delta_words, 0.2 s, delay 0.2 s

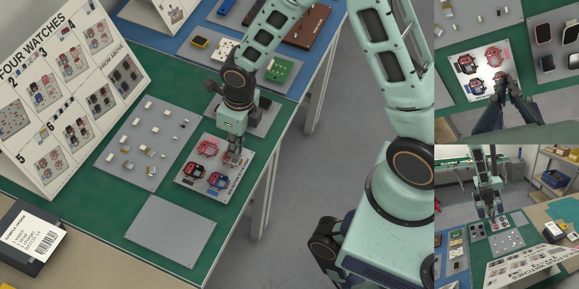R 44 1073 740, -1 100 0, 45 0 89, 6. Base. Camera 1114, 0 82 57, 100 0 0

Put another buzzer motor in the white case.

R right 0 tipaway 0 open 15 B500500500
